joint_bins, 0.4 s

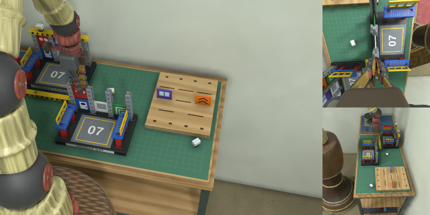R joints -8 11 38 98 0 32 101, 544 70 150, 0 0 -100, -100 4 0, 3. Torso joints 292. Base. Camera -283 -338 1094, 64 10 -76, 16 -99 1

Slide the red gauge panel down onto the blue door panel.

128 128 128 128 128 128 128 29 128 128 128 128
